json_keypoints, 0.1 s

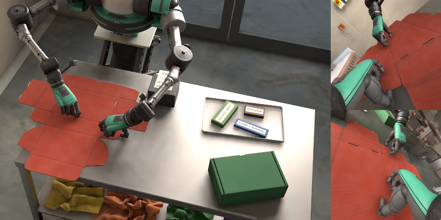R 580 -48 2, 1 1 -100, 56 83 1, 33, tips 16 13 109, 15 80 110, 6 44 75, -10 40 66, -21 39 59. L 644 158 4, 2 -12 -99, -9 99 -12, 35, tips 15 -11 110, 15 -80 111, 6 -43 74, -10 -40 66, -21 -39 60. Base. Camera 1796 601 1474, -67 -14 -73, -25 97 5
{"right": {"points": [578.1, -48.5, 122.1, 564.7, -69.9, 1.8, 594.4, -25.6, 2.5], "thumb": [15.5, 13.5, 109.0], "index": [15.2, 80.1, 110.2], "middle": [6.1, 43.6, 74.7], "ring": [-10.2, 40.0, 65.8], "little": [-21.5, 39.4, 59.4]}, "left": {"points": [641.1, 173.1, 122.9, 641.6, 185.9, 0.4, 646.6, 131.0, 7.3], "thumb": [15.3, -11.3, 109.7], "index": [15.1, -80.3, 110.7], "middle": [6.1, -43.2, 74.2], "ring": [-9.6, -40.4, 66.0], "little": [-21.2, -38.6, 59.5]}, "base": [0.0, 0.0, 0.000]}

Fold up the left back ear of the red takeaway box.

{"right": {"points": [579.0, -49.7, 109.8, 563.8, -72.3, -10.4, 594.8, -25.7, -10.0], "thumb": [17.2, 12.7, 111.0], "index": [14.3, 83.0, 111.2], "middle": [6.1, 43.6, 74.8], "ring": [-10.3, 40.0, 65.8], "little": [-21.2, 39.5, 59.3]}, "left": {"points": [642.9, 179.3, 122.6, 643.0, 171.2, 1.1, 646.3, 131.9, 10.5], "thumb": [16.3, -16.3, 109.7], "index": [15.0, -80.3, 110.7], "middle": [6.1, -43.2, 74.1], "ring": [-9.7, -40.5, 66.0], "little": [-21.0, -38.6, 59.5]}}
